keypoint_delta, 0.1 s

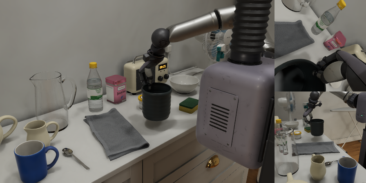R 43 370 958, 18 97 -19, -64 26 72, 0, tips 14 33 104, 18 45 105, 3 43 105, -10 36 100. Camera 516, 0 38 93, 100 0 0

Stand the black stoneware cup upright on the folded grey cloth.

R439500479500500499500500499t503533480i498482490m501489494r501500500
